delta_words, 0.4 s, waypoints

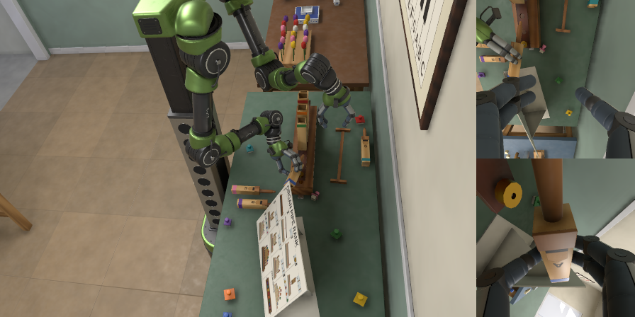R 39 1298 1009, 50 32 -80, 56 -83 2, 25, tips 0 -20 143, 12 22 146, -12 22 146. L 192 1044 1011, -2 100 -7, 98 0 -22, 49, tips 0 34 146, 12 -32 146, -12 -33 146. Base. Camera 1481, -11 76 64, 99 14 0

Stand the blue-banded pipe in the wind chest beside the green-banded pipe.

R right 55 up 42 near 15 tipnear 27 ccw 16 tipright 1 close 15t500526488i500474489m500475490 L right 0 open 1t500500499i500500500m500500500 B500500500
